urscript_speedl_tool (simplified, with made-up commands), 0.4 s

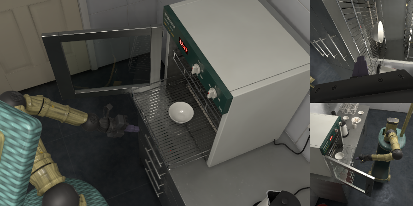R -55 1328 797, 82 55 19, 53 -84 12, 0. Camera 1381, 2 82 58, 100 -2 0

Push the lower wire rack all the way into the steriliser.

speedl(in_tool([0.011, 0.005, 0.020, -0.12, 0.03, -0.01]), a=5)
rq_move(255)
